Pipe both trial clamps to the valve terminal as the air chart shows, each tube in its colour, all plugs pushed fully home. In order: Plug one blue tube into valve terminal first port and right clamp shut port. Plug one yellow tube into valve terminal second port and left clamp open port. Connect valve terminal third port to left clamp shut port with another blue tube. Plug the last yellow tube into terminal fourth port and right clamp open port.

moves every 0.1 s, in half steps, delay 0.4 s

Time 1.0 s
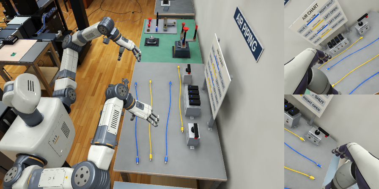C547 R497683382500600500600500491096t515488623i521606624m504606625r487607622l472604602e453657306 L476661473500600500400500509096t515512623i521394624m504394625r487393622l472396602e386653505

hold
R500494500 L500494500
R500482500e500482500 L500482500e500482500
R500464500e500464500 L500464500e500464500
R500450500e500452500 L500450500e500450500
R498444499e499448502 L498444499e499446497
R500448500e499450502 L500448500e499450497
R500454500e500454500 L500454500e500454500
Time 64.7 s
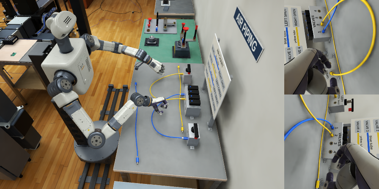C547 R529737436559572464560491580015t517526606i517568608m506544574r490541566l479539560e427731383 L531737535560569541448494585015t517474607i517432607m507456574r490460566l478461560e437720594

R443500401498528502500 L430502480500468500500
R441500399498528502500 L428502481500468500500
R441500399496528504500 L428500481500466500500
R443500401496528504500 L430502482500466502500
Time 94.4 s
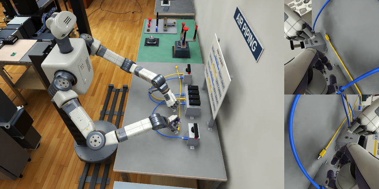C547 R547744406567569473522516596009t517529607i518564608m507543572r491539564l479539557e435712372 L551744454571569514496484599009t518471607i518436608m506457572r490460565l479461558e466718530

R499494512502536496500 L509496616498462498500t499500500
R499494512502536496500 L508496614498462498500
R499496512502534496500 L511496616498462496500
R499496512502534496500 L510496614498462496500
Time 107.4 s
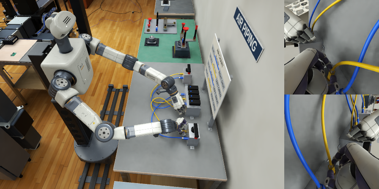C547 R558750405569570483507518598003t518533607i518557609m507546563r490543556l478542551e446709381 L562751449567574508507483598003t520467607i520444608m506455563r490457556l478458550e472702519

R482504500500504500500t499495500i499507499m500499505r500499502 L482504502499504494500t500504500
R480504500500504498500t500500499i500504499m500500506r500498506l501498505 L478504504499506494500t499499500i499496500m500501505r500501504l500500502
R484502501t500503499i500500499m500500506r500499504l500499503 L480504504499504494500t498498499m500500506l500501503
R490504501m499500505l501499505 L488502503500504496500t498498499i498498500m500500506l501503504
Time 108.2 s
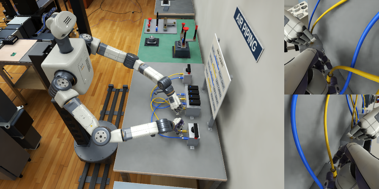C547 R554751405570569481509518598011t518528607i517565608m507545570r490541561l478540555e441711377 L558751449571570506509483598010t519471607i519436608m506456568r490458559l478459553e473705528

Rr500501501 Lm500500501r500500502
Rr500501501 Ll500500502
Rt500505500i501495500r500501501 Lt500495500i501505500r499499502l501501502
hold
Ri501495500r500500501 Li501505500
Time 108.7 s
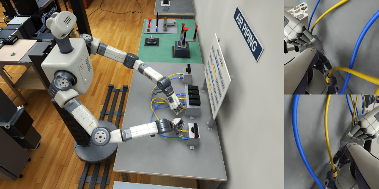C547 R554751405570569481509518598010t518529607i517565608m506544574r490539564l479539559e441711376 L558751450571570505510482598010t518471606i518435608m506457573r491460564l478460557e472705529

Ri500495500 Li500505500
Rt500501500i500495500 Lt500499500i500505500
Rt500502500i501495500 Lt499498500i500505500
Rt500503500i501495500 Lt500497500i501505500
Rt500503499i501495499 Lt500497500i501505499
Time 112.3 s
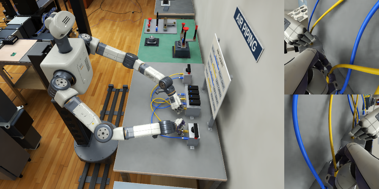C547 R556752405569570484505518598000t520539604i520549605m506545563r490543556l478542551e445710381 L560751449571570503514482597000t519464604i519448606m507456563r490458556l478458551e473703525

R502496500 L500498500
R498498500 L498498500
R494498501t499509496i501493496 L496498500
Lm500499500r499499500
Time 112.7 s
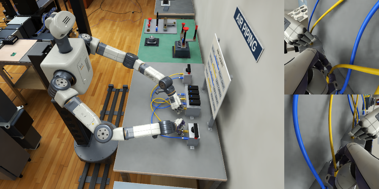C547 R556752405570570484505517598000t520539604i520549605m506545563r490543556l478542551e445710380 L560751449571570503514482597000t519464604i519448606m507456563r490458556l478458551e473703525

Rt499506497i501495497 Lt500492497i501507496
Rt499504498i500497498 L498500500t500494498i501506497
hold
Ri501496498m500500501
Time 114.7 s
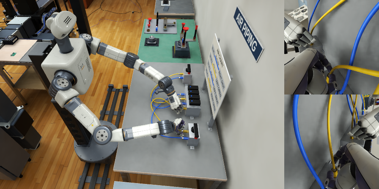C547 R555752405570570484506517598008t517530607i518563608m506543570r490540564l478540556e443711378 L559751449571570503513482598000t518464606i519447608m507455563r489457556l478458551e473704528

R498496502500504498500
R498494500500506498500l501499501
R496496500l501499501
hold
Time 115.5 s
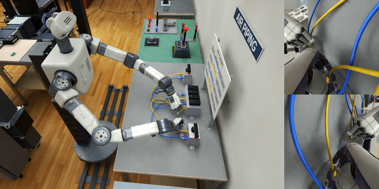C547 R555750405570569481509517598009t517529606i518564607m506543574r490540566l479539559e442710377 L559751449571570503513482598000t518464606i519447608m507455563r489457556l478458551e473704528

R500502500
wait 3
Rt500505500i500495500
hold
Ri500495500
Rt500502500i500495500
Ri500495500
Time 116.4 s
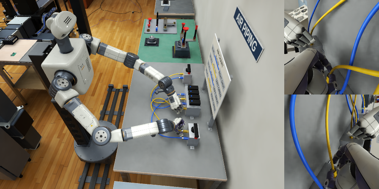C547 R555751405570569481509517598009t517529606i518564607m506543574r490540566l479539559e442710377 L559751449571570503513482598000t518464606i519447608m507455563r489457556l478458551e473704528

Rt500502500i501495500
Rt500503500i501495500
Rt500503500i501495500
Rt500498500i500497500
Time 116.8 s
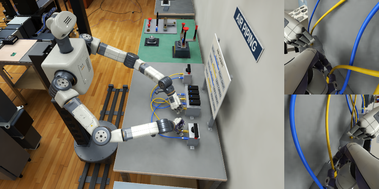C547 R555751405570569481509517598001t517535606i518558608m506543574r490540566l479539559e442710377 L559751449571570503513482598000t518464606i519447608m507455563r489457556l478458551e473704528

Rt500503498i500497498r500500499
Rt501507496i501494496m500500497r500500497l500500498
Rt501510495i502492495l501500497
R502498500i502492495m500500497r500500497
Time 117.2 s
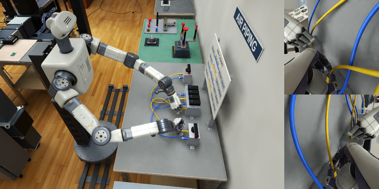C547 R554751405570569481509517598000t517535607i519554609m506543574r490540566l479539559e442710377 L559751449571570503513482598000t518464606i519447608m507455563r489457556l478458551e473704528

R506498499t501509495i501492495m500500497r500500497l501501497
R510500497500498500500m500500497r500500497
R516500497500496500500t501509496m500500497r500500497l500500498
R518498496500496500500m500500497r500500497l500500498 Li501507496
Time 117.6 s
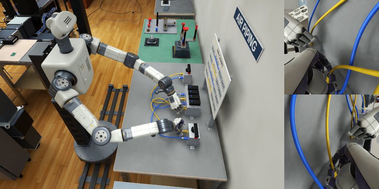C547 R555751405570569481509517598000t518536606i521552608m506543571r490540563l479539557e442710377 L559751449571570503513482598000t518464606i519447608m507455563r489457556l478458551e473704528

R520498498500496500500m500500497l500500498 Lt500492496i502508495
R520496498m500500497r500501498l500501498 Lt500491496i502509495
Rm500500497 Lt501490495i502510494
Ri497492498m500501498r499501498l500501499
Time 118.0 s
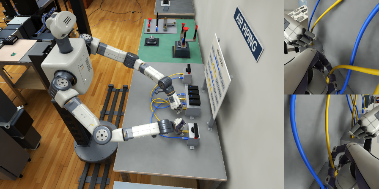C547 R556751405570570482508517598000t518537605i523552606m506543568r490540560l479540555e443710378 L559751449571570503513482598000t518464606i519447608m507455563r489457556l478458551e473704528

Rr499501499l500501499
Rm500501499 Lt501489495
Rr500502499l500501499
R518496498
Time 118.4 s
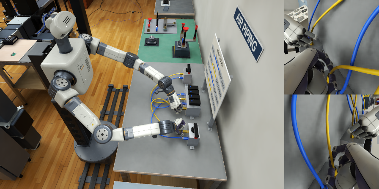C547 R556751405569570483506518598000t519537604i524552605m506544564r491541558l479540552e444710379 L559751449571570503513482598000t518464606i521448608m507455563r489457556l478458551e473704528

R512496499
R506498499
R500498498 Lt501491496i502508495
R494498499 Lt500494497i501506497
Ri500491495 Lt500495498i500505497
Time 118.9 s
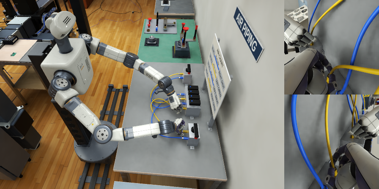C547 R556751405570570483506518598000t519537604i521553606m506545563r490543556l478542551e444710379 L559751449571570503513482598000t518464607i519448608m507455563r489457556l478458551e473704528

Rt500509496 Ll501500501
Rt500506497i500493496 Lt500493497i501506496
Rt499504499i498495498 Li501507496
Li501506497
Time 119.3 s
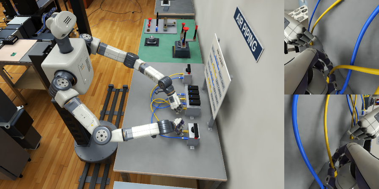C547 R555751405570569483506517598000t519537606i521553608m506545563r490543556l478542551e443710377 L559751449571570503513482598000t518464606i520448608m507455563r489457556l478458551e473704528

Lt500494498
Rt500505498i501495497m500500501l500500501 Lt500494497l500501500
R504500498t500501499i500499498m500500502r500499502l501499502 L504500500t500497498i500501498m500500502r500501501l500501501
Rt499495500i499508499m500499507r500499504l501499503 Lt500504499i499492499m500503505r501502506l500501503
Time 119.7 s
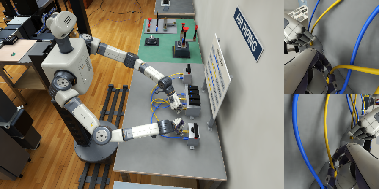C547 R555751405570570483506517598000t518536606i520553608m506545563r490543556l478542551e443710377 L559751449571570503513482598000t518464606i519447608m507455563r489457556l478458551e473704528

R504498498t499491500i498513499m500500507r500498508l501498507 L504498500t499508500i498486500m500501507r501502508l501503506
R500494500t499490502i498513500m500500505 L500494498t499510502i498486500m499501509r500501504l501502506
R492486503m500500502 L492486501t499508502i499492500r500500502
R484476501t500497500i500502500m500499504r500500502l500500502 L484476503t500504500r500500502
R472460503r500500502l500499501 L472460507t500501499r500500502l500500502
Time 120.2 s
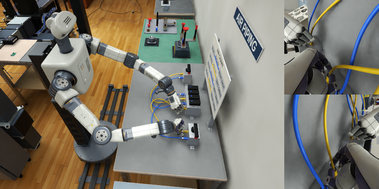C547 R555751405570570483506517598002t517534606i518558608m506544567r490542559l479541553e443710377 L560751449571570503513482598001t518466605i519443607m507457566r490459560l478459553e473704528

R460448504 L461448512t500499499r500500502
R454448502 L457448530
R452456500502500502500 L457456552498498500500r500501501
R460470500 L467470579e493498595
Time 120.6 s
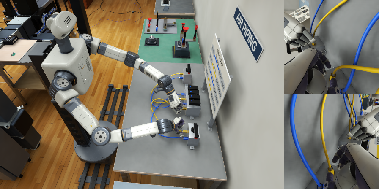C547 R554748405570570483506517598015t517526607i517568608m506544571r490541565l479540559e442709376 L558748450571570503513482598015t517475607i517432608m506457574r490459564l479461558e473703530

R468480499504500500500 L479482598
R474488496504502500500 L486488608496500502500
R476492496 L486492610
R478490496502502500500 L488492610496498500500
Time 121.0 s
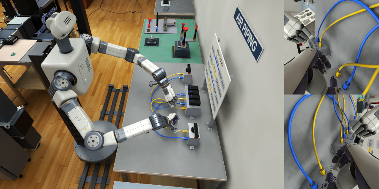C547 R545739405570570483506517598014t517526606i517568608m506543574r490541566l479539559e435707368 L550738455572570503513483598015t517474606i517432608m506457574r490459566l478461560e474703543

R476490496504500500500 L488490612
R473490494504500500500 L486492614496498502500
R475490494504502500500 L486490612
R475488494 L486492610496498500500
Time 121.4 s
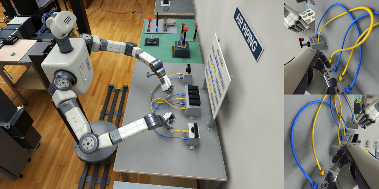C547 R539735405570570484507515599014t517526606i517568608m506543574r490541566l479539559e430707364 L546735476571570502513485598014t517474606i517432608m506457574r490460566l478461560e470703564

R476490496502500500500 L488490610
R476490496504500500500 L488490612498498500500
R478490496504502500500 L488490610498500502500
R478490496504502500500 L489490601496500500500
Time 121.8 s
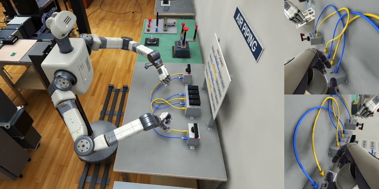C547 R534733404570570485508512599014t517526606i517568608m506543574r490541566l479539559e425706360 L543733499571571501511487599014t517474606i517432608m506457574r490460566l478461560e461702583

R480492496 L490492587e454476548
R486494495 L492494565498498500500
R492498499 L496498543
R496500498 L498502520
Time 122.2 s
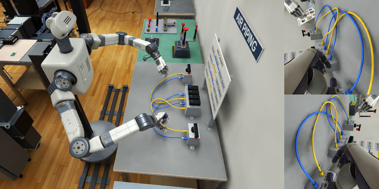C547 R528731403570570486509510599014t517526606i517568608m506543574r490541566l479539559e421705357 L540731524571570500511490599014t517474606i517432608m506457574r490460566l478461560e450698597

hold
hold
L500498498
hold
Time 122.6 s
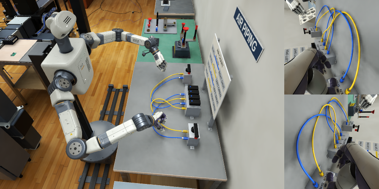C547 R525730402570570487509509599014t517526606i517568608m506543574r490541566l479539559e418704355 L538730536571570499510491599014t517474606i517432608m506457574r490460566l478461560e442695605

hold
hold
hold
hold
hold
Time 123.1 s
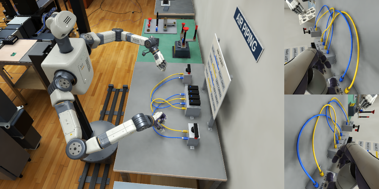C547 R525730402570570487509509599014t517526606i517568608m506543574r490541566l479539559e418704355 L538730536571570499510491599014t517474606i517432608m506457574r490460566l478461560e442695605

hold
hold
hold
hold
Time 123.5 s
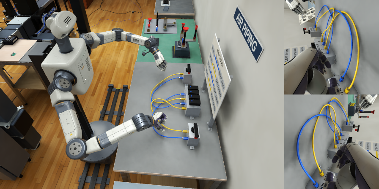C547 R525730402570570487509509599014t517526606i517568608m506543574r490541566l479539559e418704355 L538730536571570499510491599014t517474606i517432608m506457574r490460566l478461560e442695605

hold
hold
hold
hold
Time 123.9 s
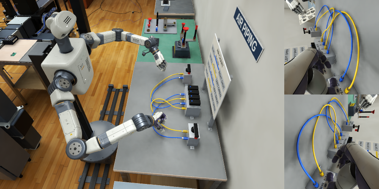C547 R525730402570570487509509599014t517526606i517568608m506543574r490541566l479539559e418704355 L538730536571570499510491599014t517474606i517432608m506457574r490460566l478461560e442695605

done
